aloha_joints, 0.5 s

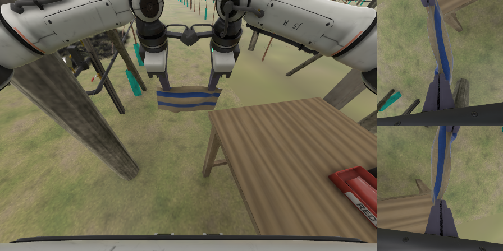R joints 101 23 -83 86 -98 92 -28, 570 -87 212, 34 1 -94, 94 0 34, 2. L joints 103 22 -85 85 83 -91 -27, 570 85 211, 34 0 -94, -94 -1 -34, 2. Torso joints 355. Base. Head 0 49. Camera 148 0 472, 66 0 -75, 0 -100 0
[1.793, 0.392, -1.488, 1.487, 1.450, -1.594, -0.477, 0.01, 1.769, 0.400, -1.453, 1.493, -1.710, 1.614, -0.491, 0.02, 0.355, 0.000, 0.000, 0.000, 0.000, 0.851]

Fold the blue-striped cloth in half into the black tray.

[1.792, 0.390, -1.487, 1.486, 1.450, -1.593, -0.484, 0.00, 1.771, 0.396, -1.457, 1.490, -1.713, 1.621, -0.484, 0.00, 0.355, 0.013, -0.002, -0.247, 0.002, 0.851]
